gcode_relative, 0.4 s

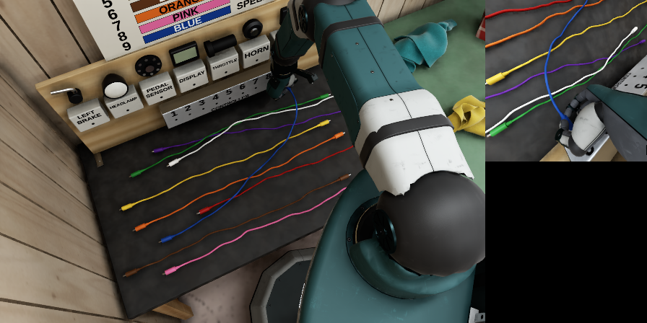R 367 -517 62, -21 -66 -72, 50 56 -66, 1, tips 18 35 106, 19 57 108, 7 46 62. Base. Camera 188 181 990, 21 -39 -90, -92 -39 -4

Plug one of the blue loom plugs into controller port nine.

G91 G1 X5.4 Y-5.3 Z1.8 A0.4 B0.3 C0.5 S0.2
